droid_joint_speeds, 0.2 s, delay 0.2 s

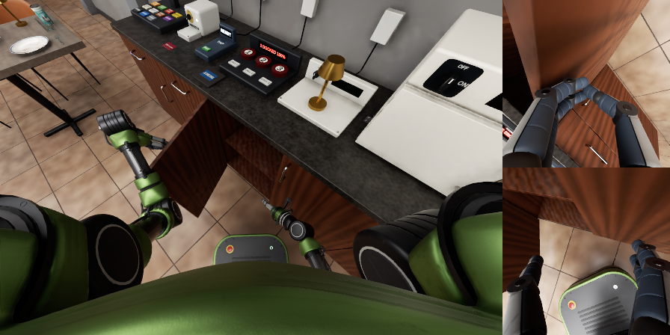R joints -14 -41 116 50 -30 84, 324 -141 603, 52 -4 -85, -38 -91 -18, 126, tips 0 -75 146, 12 74 147, -12 74 147. L joints 27 20 105 -3 -107 -117, 557 384 818, 22 -49 -84, 12 87 -47, 0, tips 0 4 143, 12 -5 146, -12 -6 146. Torso joints 469. Camera 97 -1 1457, 48 -1 -88, -3 -100 0

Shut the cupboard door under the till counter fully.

[0.00, 0.00, 0.00, 0.00, 0.00, 0.00, 0.00, 0.000, 0.000, 0.000, 0.000, 0.000, 0.000, 0.000, 0.000, 0.000, -0.43, -0.38, 0.44, -0.14, 0.01, 0.41, 1.00, 0.000, -0.003, 0.005, 0.000, 0.008, -0.001, 0.000, 0.007, -0.001, 0.000]
